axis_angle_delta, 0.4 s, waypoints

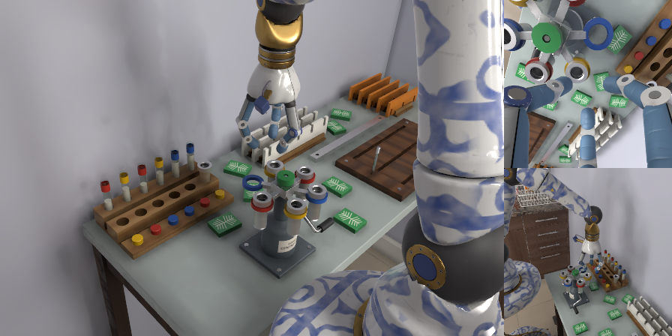R 443 -130 216, 0 -1 -100, 100 0 0, 40, tips 0 -28 147, 24 14 147, -24 14 146. Base. Camera -12 408 653, 55 -60 -58, -71 -70 5

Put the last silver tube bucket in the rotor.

position: 14.7 1.3 -6.2; rotation: -0.05 0.05 1.00 5.4; gripper: 4.0; thumb: 0.0 0.0 0.0; index: 0.1 0.1 0.0; middle: 0.0 0.0 0.1
base: 0.0 0.0 0.0
